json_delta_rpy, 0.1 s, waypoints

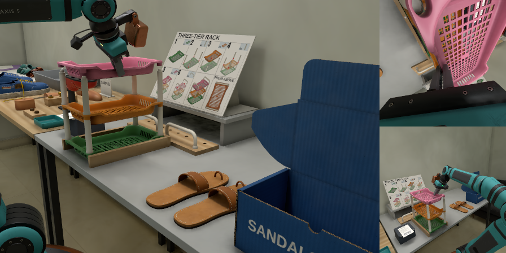R 387 88 1049, 35 43 -84, -22 90 37, 4. Base. Camera 91 -925 1195, 44 85 -29, 89 -46 1

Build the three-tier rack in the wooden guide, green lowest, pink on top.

{"arm": {"position": {"x": 0.7, "y": 0.6, "z": -8.6}, "rotation": {"roll": 0.4, "pitch": 0.1, "yaw": 0.0}, "grip": 0.00}, "base": {"forward": -0.5, "left": 0.8, "turn_left": 0.0}}
